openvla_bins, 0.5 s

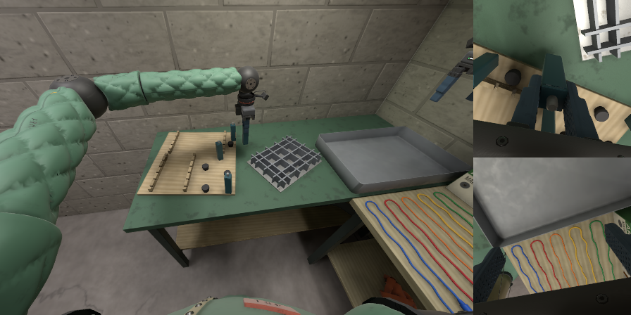R 692 -192 511, 0 72 69, 100 -2 2, 110. L 40 -132 726, 2 71 71, 18 69 -70, 24. Base. Head -2 43. Camera 569, 0 -72 -69

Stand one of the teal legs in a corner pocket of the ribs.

128 128 128 128 128 128 255 217 138 115 137 105 99 0 128 128 128 128 128
